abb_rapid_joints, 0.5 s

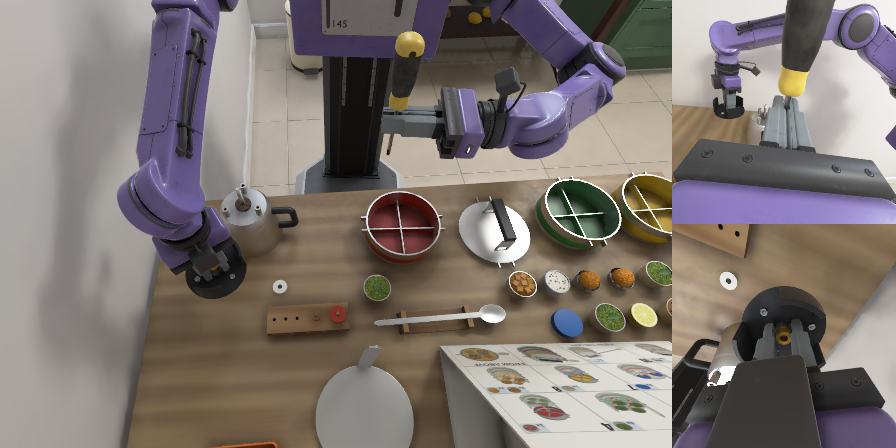R joints 118 1 0 49 23 -82 -14, 663 -259 110, 0 0 -100, 59 -81 0, 20. L joints 62 47 126 102 132 55 -81, 505 21 299, -2 -100 -1, -100 2 0, 5. Torso joints 702. Base. Camera 896 -50 674, -50 -1 -87, -3 100 1
T_ROB_R: MoveAbsJ [118.4,1.2,-0.5,49.1,23.4,-82.0,-13.8], vmax, fine, tool0;
T_ROB_R: g_MoveTo 20.1;
T_ROB_L: MoveAbsJ [61.5,47.2,125.8,102.2,132.0,55.4,-80.7], vmax, fine, tool0;
T_ROB_L: g_MoveTo 4.8;
Set_torso [701.8];
Set_base [0.0,0.0,0.0];

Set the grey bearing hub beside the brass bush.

T_ROB_R: MoveAbsJ [114.9,1.0,-0.8,49.6,22.1,-77.0,-15.8], vmax, fine, tool0;
T_ROB_R: g_MoveTo 0.0;
T_ROB_L: MoveAbsJ [61.5,47.3,125.9,102.2,132.0,55.4,-80.7], vmax, fine, tool0;
T_ROB_L: g_MoveTo 0.0;
